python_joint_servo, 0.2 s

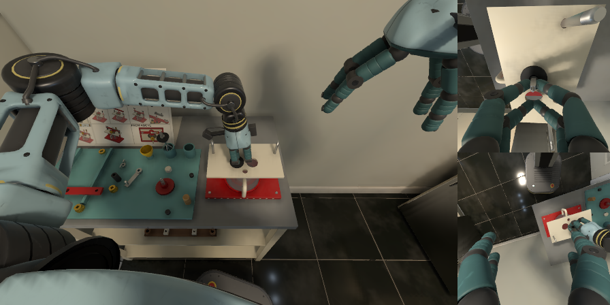R joints 152 29 -120 94 -38 95 142, 403 -119 420, 0 0 -100, 0 100 0, 112, tips 19 -66 131, 19 66 131, -19 66 131, -19 -66 131. L joints 100 39 -104 107 -82 70 82, 455 82 149, 4 -20 -98, 96 28 -2, 4, tips 19 9 131, 19 -11 131, -19 -6 130, -19 6 130. Torso joints 731. Base. Camera 126 23 585, 60 19 -78, 30 -95 0
right.servo_j([2.656, 0.499, -2.102, 1.634, -0.668, 1.650, 2.478])
right.gripper.move(0.112)
right.move_thumb(0.019, -0.066, 0.131)
right.move_index(0.019, 0.066, 0.131)
right.move_middle(-0.019, 0.066, 0.131)
right.move_ring(-0.019, -0.066, 0.131)
left.servo_j([1.743, 0.689, -1.808, 1.871, -1.437, 1.214, 1.435])
left.gripper.move(0.004)
left.move_thumb(0.019, 0.009, 0.131)
left.move_index(0.019, -0.011, 0.131)
left.move_middle(-0.019, -0.006, 0.130)
left.move_ring(-0.019, 0.006, 0.130)
torso.move(0.731)
base.move(0.000, 0.000, 0.000)

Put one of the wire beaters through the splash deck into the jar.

left.gripper.move(0.011)
left.move_thumb(0.019, 0.014, 0.131)
left.move_index(0.019, -0.016, 0.131)
left.move_middle(-0.019, -0.011, 0.130)
left.move_ring(-0.019, 0.011, 0.130)
